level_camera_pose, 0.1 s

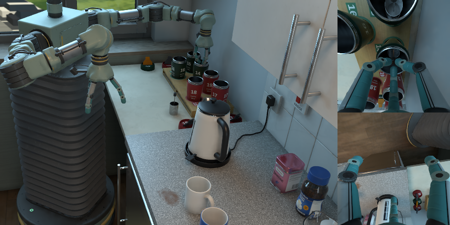R -203 703 1252, 0 100 0, 40 0 92, 142, tips 0 -82 147, 71 41 147, -71 41 147. L 234 829 1963, 0 100 0, 68 0 73, 11, tips 0 12 147, 12 -7 147, -12 -7 147. Base. Camera 1827, 3 51 86, 100 -6 0
R449676563500600500540500592142t500500500i500500500m500500500 L559707741500600500568500573011t500500500i500500500m500500500 B500500500

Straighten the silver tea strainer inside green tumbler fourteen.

L558709741500600500568500573003t500498499i497502498m503502499
